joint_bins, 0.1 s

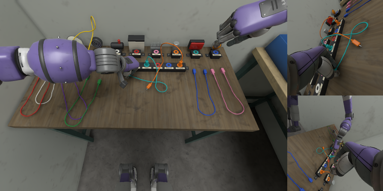R joints 77 72 -35 114 109 -74 -69, 458 -240 245, 40 5 -91, -13 99 0, 14, tips 15 26 124, 15 67 126, 7 43 74, -10 41 66. L joints 99 39 -101 108 33 -51 40, 518 68 17, 18 19 -96, -70 71 1, 5, tips 15 -32 124, 16 -61 125, 6 -44 74, -10 -40 66. Torso joints 421. Base. Head 0 62. Camera 154 0 483, 47 0 -88, 0 -100 0

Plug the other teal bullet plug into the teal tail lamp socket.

128 128 128 128 128 128 128 37 128 128 128 128 128 128 128 128 128 128 128 128 128 128 128 128 128 128 128 0 128 127 128 128 129 128 128 128 128 128 128 128 128 128 128 128 128 128
